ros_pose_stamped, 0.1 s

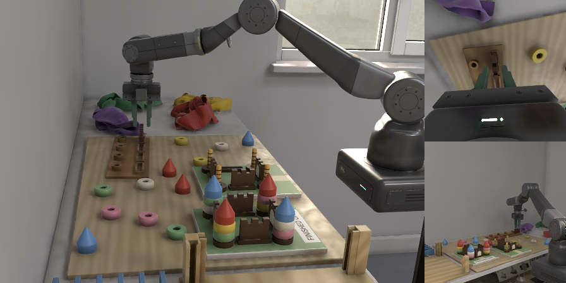R 718 -334 903, 0 0 -100, -100 8 0, 30. Base. Camera 796 1190 1339, -18 -93 -31, -98 18 4
pose: {position: {x: 0.7182, y: -0.3335, z: 0.9026}, orientation: {x: 0.677, y: -0.736, z: 0.000, w: 0.002}}
gripper: {position: 0.0297}
base: {forward: 0.0000, left: 0.0000, turn_left: 0.000}

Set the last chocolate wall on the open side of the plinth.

pose: {position: {x: 0.7185, y: -0.3337, z: 0.8836}, orientation: {x: 0.676, y: -0.737, z: 0.000, w: 0.002}}
